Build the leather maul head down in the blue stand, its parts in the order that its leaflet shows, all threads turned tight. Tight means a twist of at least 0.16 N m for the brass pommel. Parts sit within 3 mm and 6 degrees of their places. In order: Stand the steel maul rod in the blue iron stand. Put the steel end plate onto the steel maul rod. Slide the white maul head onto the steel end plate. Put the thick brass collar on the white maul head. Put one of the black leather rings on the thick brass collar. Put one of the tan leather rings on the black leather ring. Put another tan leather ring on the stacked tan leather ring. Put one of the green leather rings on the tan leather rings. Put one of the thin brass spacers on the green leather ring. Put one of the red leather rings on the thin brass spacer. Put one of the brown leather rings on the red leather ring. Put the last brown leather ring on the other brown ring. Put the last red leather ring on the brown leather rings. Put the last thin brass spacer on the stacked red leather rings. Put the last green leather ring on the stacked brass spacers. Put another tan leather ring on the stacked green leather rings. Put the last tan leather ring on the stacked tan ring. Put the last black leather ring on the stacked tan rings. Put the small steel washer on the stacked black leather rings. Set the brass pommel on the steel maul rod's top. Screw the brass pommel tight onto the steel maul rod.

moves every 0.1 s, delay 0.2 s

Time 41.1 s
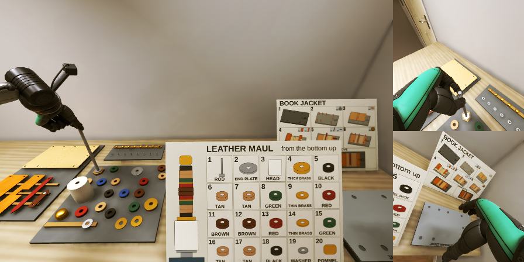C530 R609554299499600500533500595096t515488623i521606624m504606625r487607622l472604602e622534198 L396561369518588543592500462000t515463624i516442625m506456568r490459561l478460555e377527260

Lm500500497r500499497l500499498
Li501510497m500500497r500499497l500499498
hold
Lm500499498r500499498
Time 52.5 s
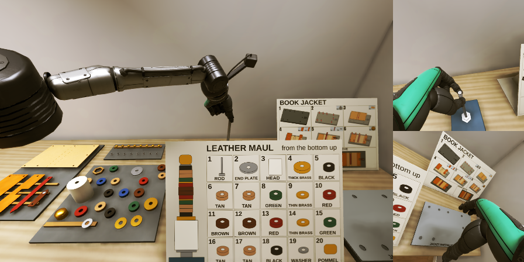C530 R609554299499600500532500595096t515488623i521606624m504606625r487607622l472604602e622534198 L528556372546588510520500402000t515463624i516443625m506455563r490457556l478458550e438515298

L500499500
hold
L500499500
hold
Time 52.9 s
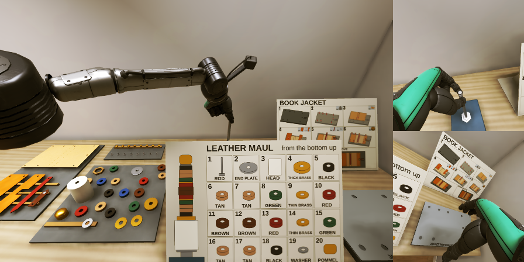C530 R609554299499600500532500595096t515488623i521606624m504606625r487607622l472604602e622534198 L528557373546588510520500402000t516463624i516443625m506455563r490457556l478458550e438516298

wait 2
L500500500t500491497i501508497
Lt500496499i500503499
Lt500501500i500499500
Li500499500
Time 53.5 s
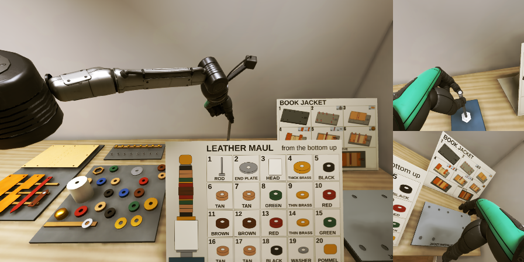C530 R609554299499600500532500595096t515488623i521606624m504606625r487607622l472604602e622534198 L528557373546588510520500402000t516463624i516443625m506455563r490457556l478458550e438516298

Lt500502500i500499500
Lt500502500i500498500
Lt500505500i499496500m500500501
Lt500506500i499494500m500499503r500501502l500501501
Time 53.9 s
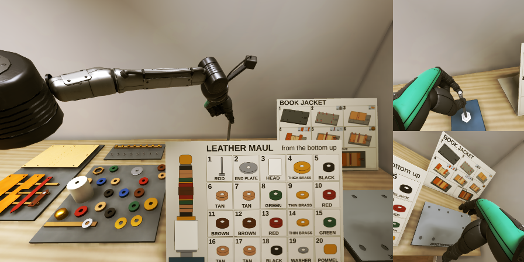C530 R609554299499600500532500595096t515488623i521606624m504606625r487607622l472604602e622534198 L528557373546588510520500402003t516466624i516441625m506455563r490457556l478458550e438516298

Lm500501506r500502506l501502505
Lm500504506r500502505l501503505
Lt499501500m500502506r500503504l501501505
Lm500500505r500502503l500500503
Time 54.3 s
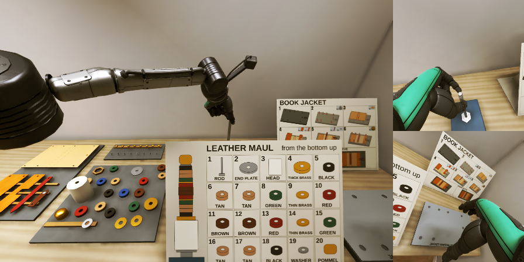C530 R609554299499600500532500595096t515488623i521606624m504606625r487607622l472604602e622534198 L528557373546588510520500402011t516471624i515435625m506456568r490459560l478460555e438516298

Lr500501503l500499503
Ll500500502
Lm500500501
Lr500499501
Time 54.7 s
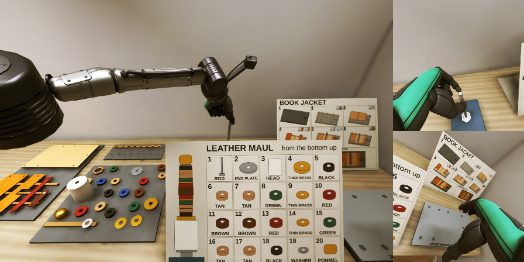C530 R609554299499600500532500595096t515488623i521606624m504606625r487607622l472604602e622534198 L528557373546588510520500402011t515472624i515435625m507456573r490461564l478460558e438516298

Lr500499501l501501501
Lr500499501
Lr500500501
Lt500502500i500498500r500500501
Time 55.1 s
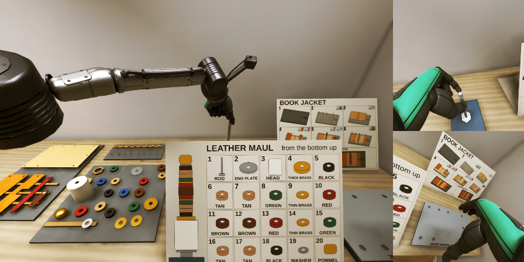C530 R609554299499600500532500595096t515488623i521606624m504606625r487607622l472604602e622534198 L528557373546588510520500402011t515472624i515435625m507457574r490460565l479461560e438516298

Lt500507500i500492500
L500499500t500513500i500487500
Lt500514500i500486500
hold
hold
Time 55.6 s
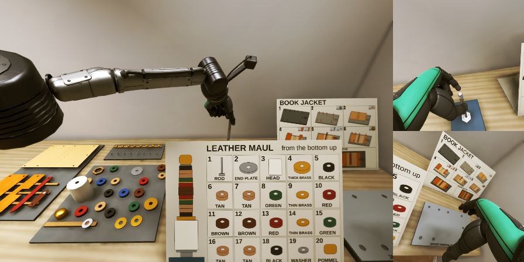C530 R609554299499600500532500595096t515488623i521606624m504606625r487607622l472604602e622534198 L528557373546588510520500402026t515481624i515425625m507457574r490460566l479461560e438516298

hold
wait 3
L499499499
L490495497
L477490495
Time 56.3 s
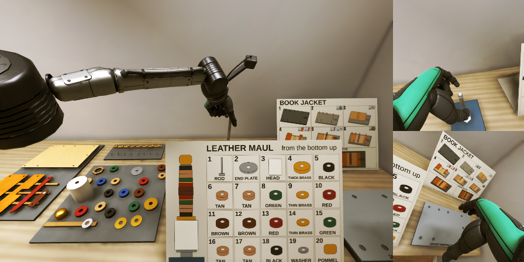C530 R609554299499600500532500595096t515488623i521606624m504606625r487607622l472604602e622534198 L528557373546588510520500402036t515488624i515418625m507457574r490460566l479461560e438516298

L463492495500503500500
L454498495500508500500e454502490
L450508497499513500500e451510489
L449516499499516500500e451520488
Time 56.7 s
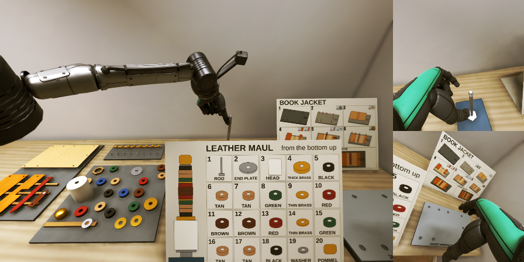C530 R609554299499600500532500595096t515488623i521606624m504606625r487607622l472604602e622534198 L519554371546588509519500402036t515488624i515418625m507457574r490460566l479461560e428515297

L449521501499518500500e456524487
L449523501500519500500e461525486
L450521501500519500500
L450522500500518500500
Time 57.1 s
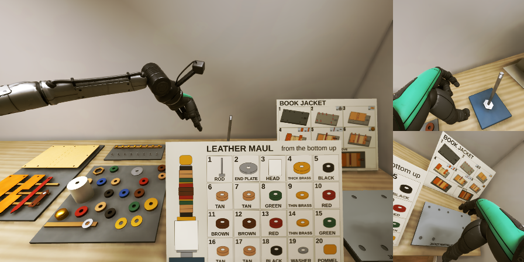C530 R609554299499600500532500595096t515488623i521606624m504606625r487607622l472604602e622534198 L495561370547588497494500400036t515488624i515418625m507457574r490460566l479461560e405524290

L450522500500518500500
L449522500500518500500
L450522500500517500500
L451523500500515501500e492515494
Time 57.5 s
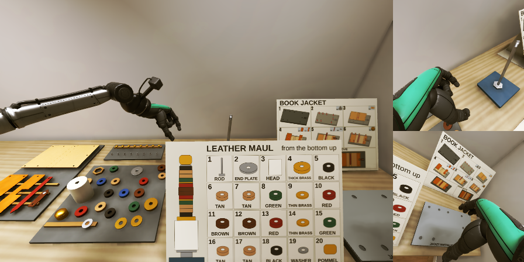C530 R609554299499600500532500595096t515488623i521606624m504606625r487607622l472604602e622534198 L477569370545588487471500404036t515488624i515418625m507457574r490460566l479461560e396533286

L452525500500515501500e497513499
L454527500500517500500e503514504
L459531500500516500500
L465532500500514500500
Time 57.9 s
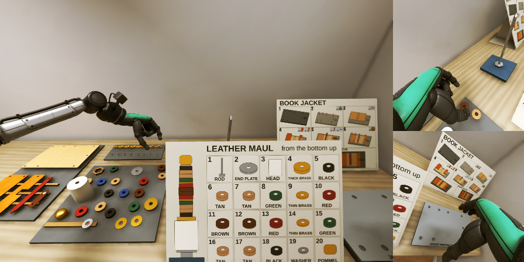C530 R609554299499600500533500595096t515488623i521606624m504606625r487607622l472604602e622534198 L453580370540588476448500415036t515488624i515418625m507457574r490460566l479461560e393542283

L472538499500510501500
L479542499
L486538500
L491529500
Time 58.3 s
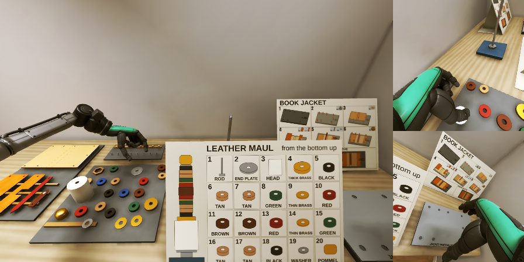C530 R609554299499600500533500595096t515488623i521606624m504606625r487607622l472604602e622534198 L440593370536588469434500425036t515488624i515418625m507457574r490460566l479461560e396547286

L495516500
hold
L500500500
hold
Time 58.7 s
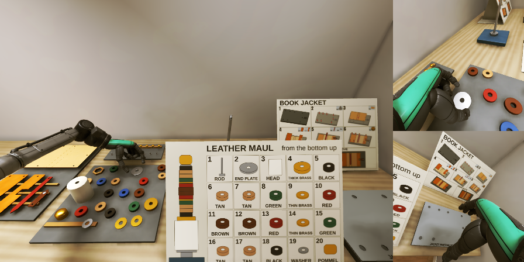C530 R609554299499600500533500595096t515488623i521606624m504606625r487607622l472604602e622534198 L435606370535588469434500425036t515488624i515418625m507457574r490460566l479461560e398553286

hold
L500501499
L501502497
L501503497
L500504499
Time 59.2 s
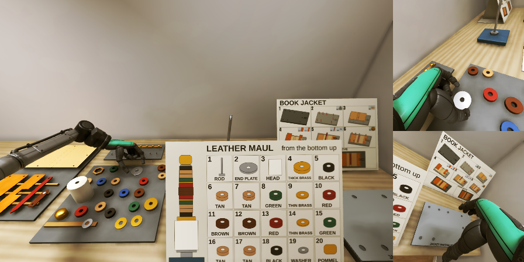C530 R609554299499600500532500595096t515488623i521606624m504606625r487607622l472604602e622534198 L436607370535588469434500425036t515488624i515418625m507457574r490460566l479461560e397553286

L500504500
L500504500
L500504500
L500504500
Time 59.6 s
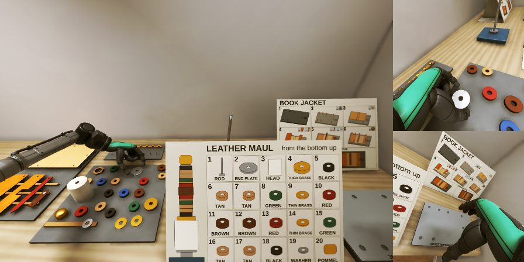C530 R609554299499600500532500595096t515488623i521606624m504606625r487607622l472604602e622534198 L436608370535588469434500425036t515488624i515418625m507457574r490460566l479461560e397554286

L500504500
L500504500
L500503499
L500503499
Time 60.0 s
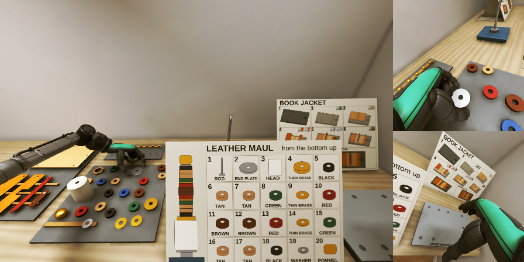C530 R609554299499600500532500595096t515488623i521606624m504606625r487607622l472604602e622534198 L436610370535588469434500425036t515488624i515418625m507457574r490460566l479461560e398555286

L500503500
L500500500
hold
hold
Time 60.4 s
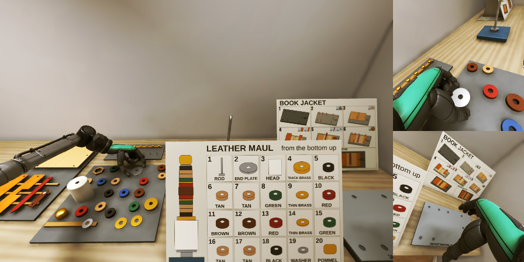C530 R609554299499600500533500595096t515488623i521606624m504606625r487607622l472604602e622534198 L436611370535588469434500425036t515488624i515418625m507457574r490460566l479461560e398555286

hold
Li499500500
hold
Lt500496500i500502500
Lt500495500i500505500
Lt500495500
Lt500496500i500505500
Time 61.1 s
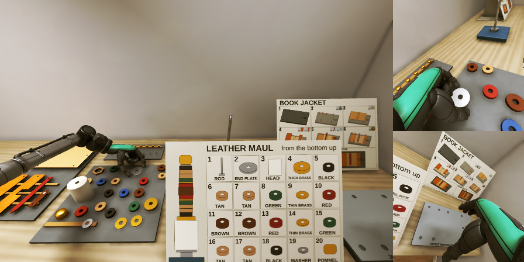C530 R609554299499600500533500595096t515488623i521606624m504606625r487607622l472604602e622534198 L436611370535588469434500425034t515487624i515419625m507457574r490460566l479461560e398555286

Lt500496500i500505500
Lt500496500i500505500
Lt500496500i500505500
Lt500501500i500501500
Lt500494499i501507499r500500499l500500499
Lt500493499m500500498r500499498l500499498
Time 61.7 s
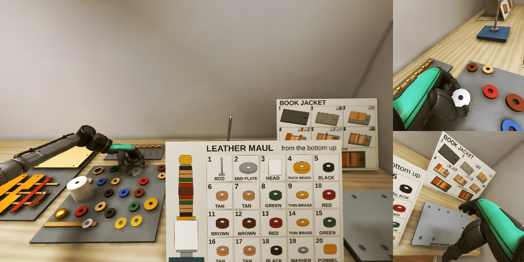C530 R609554299499600500532500595096t515488623i521606624m504606625r487607622l472604602e622534198 L436611370535588469434500425025t515481625i515425626m507457574r490460566l479461560e398555286

Lt500492499i500508499m500500497r500500497
L500499500i500507499l500500498
Lt499493499i500507499m500500498r500499498l500500498
L500500500t500493499i501507499m500500498
L500498500t500492499i501508499m500500498r500499498l500499498
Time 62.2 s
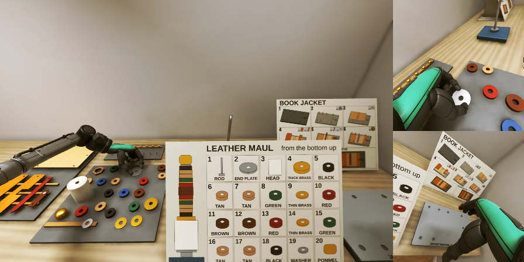C530 R609554299499600500533500595096t515488623i521606624m504606625r487607622l472604602e622534198 L436610370535588469434500425017t516476624i516431625m507457571r490460563l479461557e398555286

L500494500t500491498i501509498m500500498r499499498
L500488500t500490498i501510498m500500497r499500497l500499498
L500480499t500494498i500506498m500500497r500500497l500499498
L500472500500499500500m500500497r500499497l500499498
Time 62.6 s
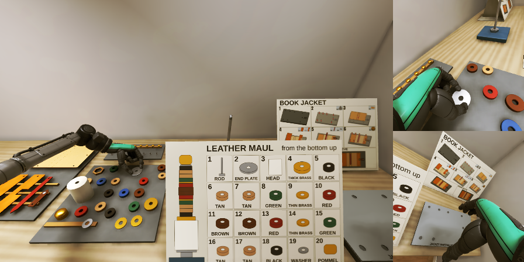C530 R609554299499600500532500595096t515488623i521606624m504606625r487607622l472604602e622534198 L436609370535588469434500425016t515476624i516431625m507457568r490458561l478460555e397554286

L500462500500498500500t501491498i501508498m500499497l500499498
L500455500500498500500t501489498i502510498r500499498
L503450500500497500500t501487497i502512497m500499498l500500498e493479496
L509449501500497500500t501485496i501515496e496479498
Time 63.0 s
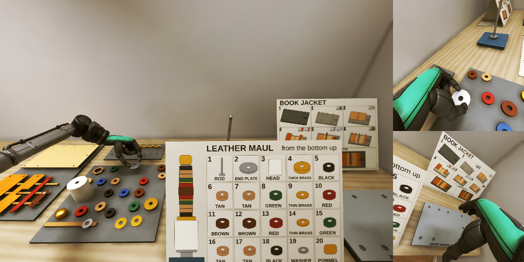C530 R609554299499600500533500595096t515488623i521606624m504606625r487607622l472604602e622534198 L436598369535588470435500424017t515476624i515431625m507456565r490458558l478458553e395550285

L520454502500497499500t501483495i501517495e500482501
L533462503500497499500
L542467504500497500500i503517495
L545471504
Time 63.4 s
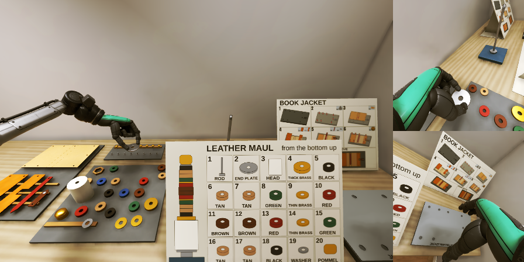C530 R609554299499600500532500595096t515488623i521606624m504606625r487607622l472604602e622534198 L440578370537588471438500421017t515475624i515431625m507455563r490457556l478458551e393542284

L547474504500498500500
L548477504e518487512
L548478504500498500500
L549478504500498500500
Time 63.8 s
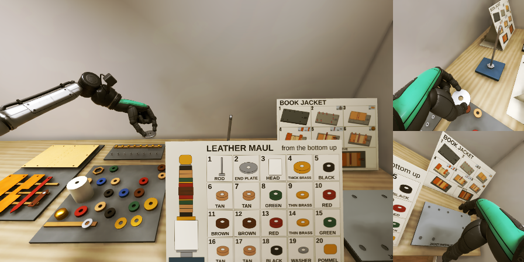C530 R609554299500600500533500595096t515488623i521606624m504606625r487607622l472604602e622534198 L461564371538588472441500419017t515475624i516431625m507455563r490457556l478458551e400536289

L549479504500498500500
L549479505500498499500
L549479505501498499500e531485513
L549480504501498500500
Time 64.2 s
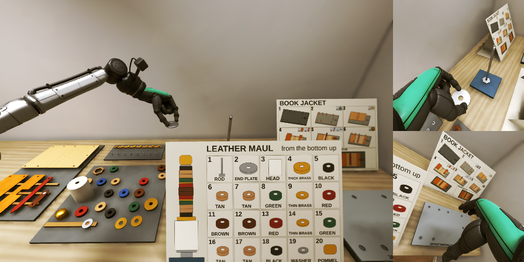C530 R609554299500600500533500595096t515488623i521606624m504606625r487607622l472604602e622534198 L482555373538588473443499418017t515475624i516431625m507455563r490457556l478458551e412531295

L549480504501497500500
L549482504500497500500
L547487503500498500500
L544493503500498500500
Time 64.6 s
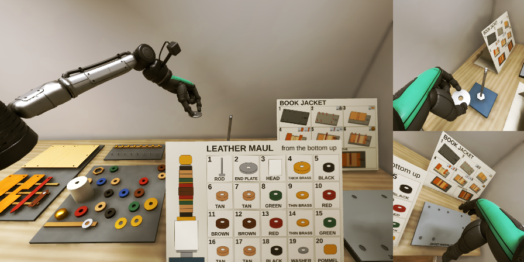C530 R609554299500600500533500595096t515488623i521606624m504606625r487607622l472604602e622534198 L503547375540588475446500416017t515475624i516431625m507455563r490457556l478458551e427526299

L534500503
L523505502e519498500
L512506501
hold
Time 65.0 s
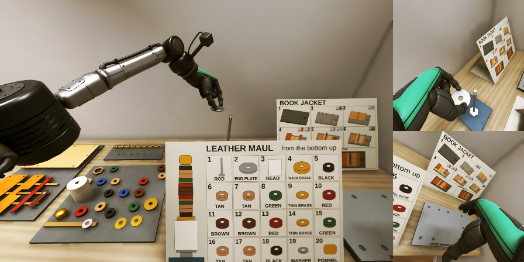C530 R609554299499600500533500595096t515488623i521606624m504606625r487607622l472604602e622534198 L519545376540588475448499415017t515475624i516431625m507455563r490457556l478458551e440524301

hold
hold
hold
hold
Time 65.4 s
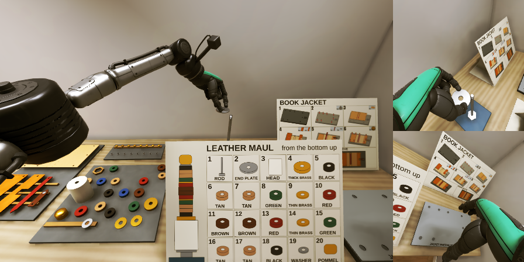C530 R609554299499600500532500595096t515488623i521606624m504606625r487607622l472604602e622534198 L522546376540588475448500415017t515475624i516431625m507455563r490457556l478458551e442524301

Le500492498
hold
Le499490497
hold
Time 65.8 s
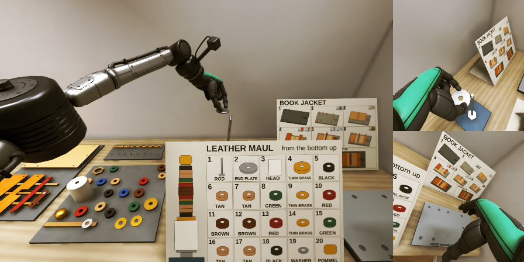C530 R609554299499600500533500595096t515488623i521606624m504606625r487607622l472604602e622534198 L522547376540588475448500415017t515475624i516431625m507455563r490457556l478458551e441522300

hold
hold
hold
L502499499
L504500498
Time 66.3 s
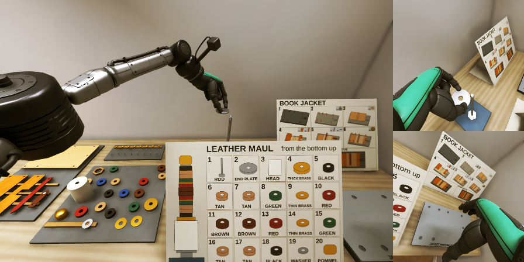C530 R609554299499600500533500595096t515488623i521606624m504606625r487607622l472604602e622534198 L522547376540588475448500415017t515475624i516431625m507455563r490457556l478458551e441522300

L505501497
L504501497e499497499
L504500498e502495499
L504500498e501499499
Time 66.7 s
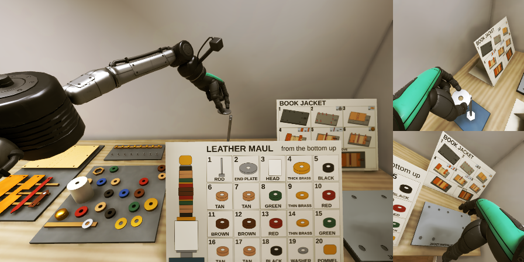C530 R609554299499600500533500595096t515488623i521606624m504606625r487607622l472604602e622534198 L523547375540588475448500415017t515475624i516431625m507455563r490457556l478458551e442522300

L505500497e501499500
L504501497
L505500498
L505501498
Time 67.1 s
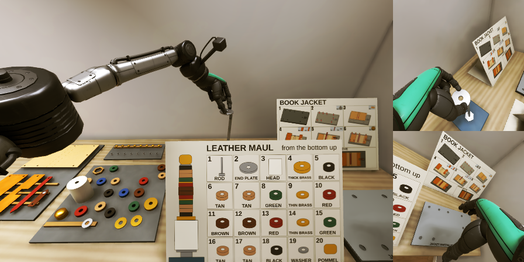C530 R609554299499600500532500595096t515488623i521606624m504606625r487607622l472604602e622534198 L525547374540588475448500415017t515475624i516431625m507455563r490457556l478458551e442520300

L505501497
L504500497
L504500497
L504501498
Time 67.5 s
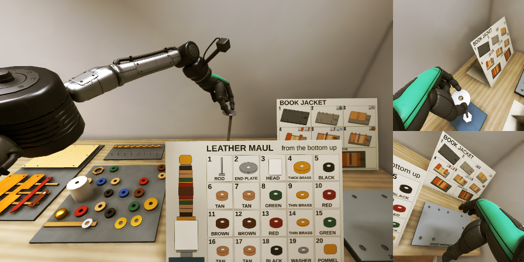C530 R609554299499600500532500595096t515488623i521606624m504606625r487607622l472604602e622534198 L527548373540588475448500415017t515475624i516431625m507455563r490457556l478458551e443520300

L503501498
L501502499
L500502500
L499503500
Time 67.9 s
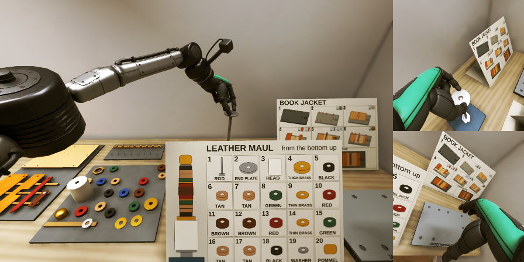C530 R609554299499600500532500595096t515488623i521606624m504606625r487607622l472604602e622534198 L529548373540588475448500415017t515475624i516431625m507455563r490457556l478458551e443520300

L500503500
L500504500
L500504500
L500503499
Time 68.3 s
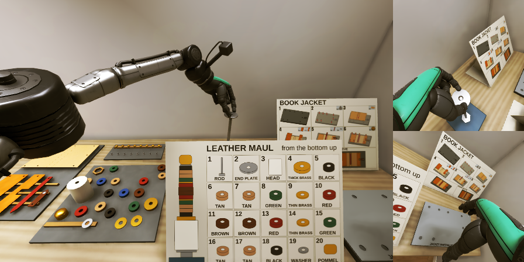C530 R609554299499600500532500595096t515488623i521606624m504606625r487607622l472604602e622534198 L529550373540588475448500415017t515475624i516431625m507455563r490457556l478458551e443521300

hold
L499500500
hold
hold
L500515500
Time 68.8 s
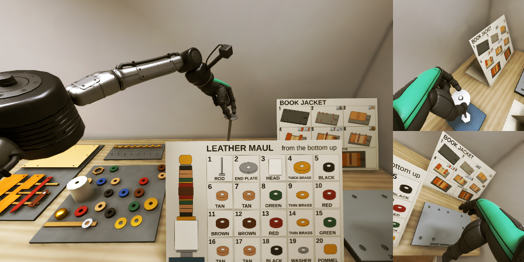C530 R609554299499600500533500595096t515488623i521606624m504606625r487607622l472604602e622534198 L529551373540588475448500415017t515475624i516431625m507455563r490457556l478458551e442521300

L500532499
L500544499
L500547500e493518503
L500550500e496518503
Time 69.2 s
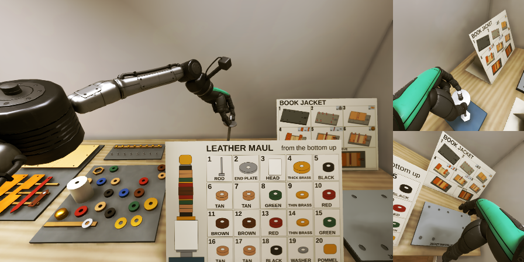C530 R609554299499600500532500595096t515488623i521606624m504606625r487607622l472604602e622534198 L529562373540588475448500415017t515475624i516431625m507455563r490457556l478458551e440526301

L500550499e498519503
L500550499
L500548500t501486497i501515496r500499499
L500546500t501492498i500509498
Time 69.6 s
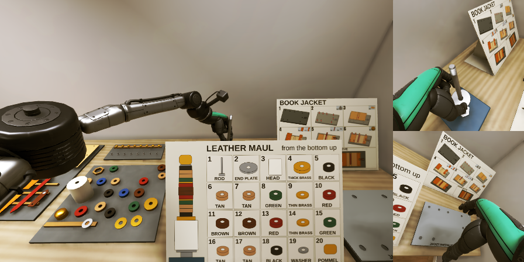C530 R609554299499600500532500595096t515488623i521606624m504606625r487607622l472604602e622534198 L529581373540588475448499415017t515475624i516431625m507455563r490457556l478458551e439532302

L500540499i500507498
L500530499t501493499
L500519500i501506499
L499509500
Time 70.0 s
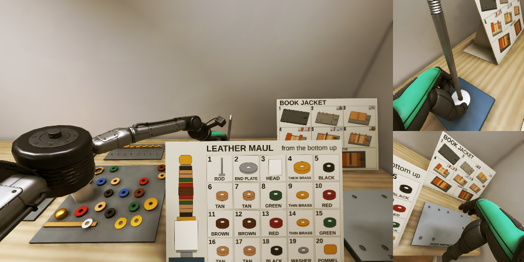C530 R609554299499600500533500595096t515488623i521606624m504606625r487607622l472604602e622534198 L529600372540588475448499415017t515475624i515431625m507455563r490457556l478458551e440543303

hold
L500500499
hold
Lt501494499
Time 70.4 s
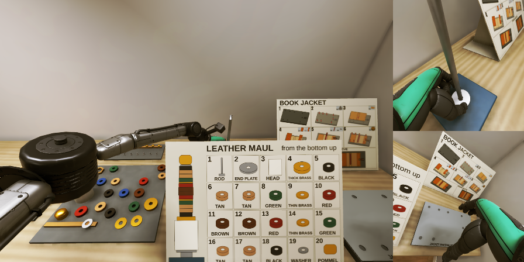C530 R609554299499600500533500595096t515488623i521606624m504606625r487607622l472604602e622534198 L529604373540588475448500415017t515475624i515431625m507455563r490457556l478458551e440546303

Lt501500500i500501500m500500502r500501502l501500501
Lt500511500i500490500m500502507r500503506l501502505
Lt500518500i500483500m500501507r500502507l501502508
Lt500517500i500482500m500500506
Li500491500m499500506r500500502
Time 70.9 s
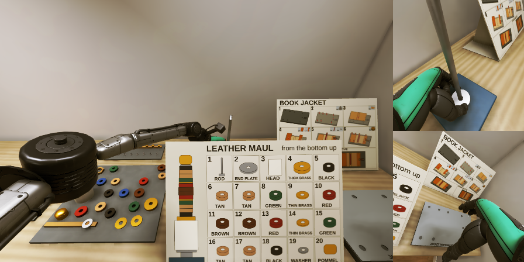C530 R609554299499600500532500595096t515488623i521606624m504606625r487607622l472604602e622534198 L529604373540588475448500415024t515481624i515426625m507457567r490459560l478460554e440546303

Lr500500502l500500502
Lt500501500m500500502r500500502
Lr500500502
L500499500
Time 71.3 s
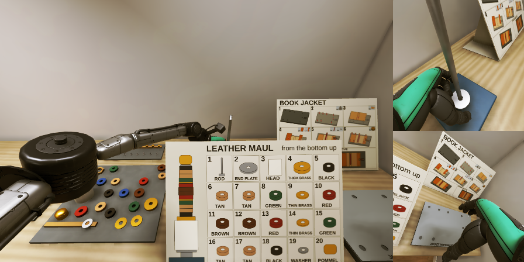C530 R609554299499600500532500595096t515488623i521606624m504606625r487607622l472604602e622534198 L529604373540588475448500415044t515494624i515413625m506457574r490459564l478461559e440546303

L498498501r500501501
L489494506
L478489511e491495500
L468481511500501500500e483490499
L463472507500502500500
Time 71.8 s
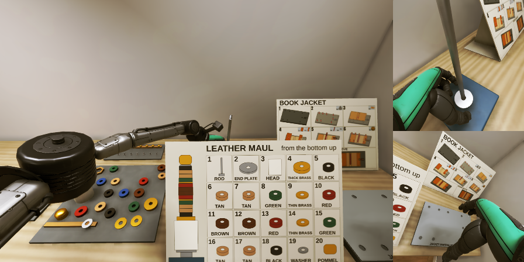C530 R609554299499600500532500595096t515488623i521606624m504606625r487607622l472604602e622534198 L524601375540588475448500415044t515494624i515413625m506457574r490460566l478461560e438545303

L461466499500503500500
L462464491499504500500
L461464487499505500500
L459467486500505500500
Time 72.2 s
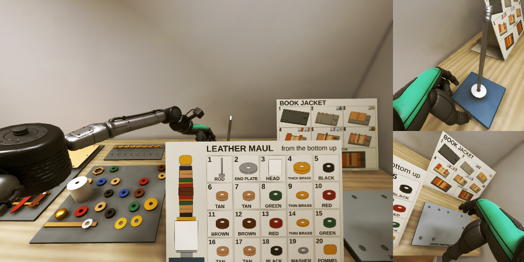C530 R609554299499600500532500595096t515488623i521606624m504606625r487607622l472604602e622534198 L509588375539588474445500417044t515494624i515413625m506457574r490460566l478461560e425539301

L456474485500505500500e463488485
L453481484499505500500e465492484
L450490484499505500500e465498481
L449497483499505500500e466502479
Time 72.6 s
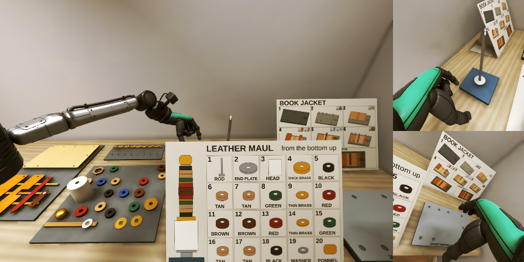C530 R609554299499600500533500595096t515488623i521606624m504606625r487607622l472604602e622534198 L490577369537588472439500421044t515494624i515413625m506457574r490460566l478461560e409535295

L449500483499505500500
L449502483499505500500
L448504483499505500500
L449504483500505500500
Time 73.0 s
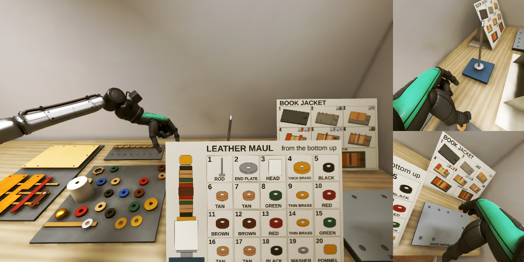C530 R609554299499600500532500595096t515488623i521606624m504606625r487607622l472604602e622534198 L471576363536588469435500424044t515494624i515413625m506457574r490460566l478461560e398536288

L449503483500504500500e478502477
L449503483499504500500e482500480
L449502483499505500500
L449503483499505500500
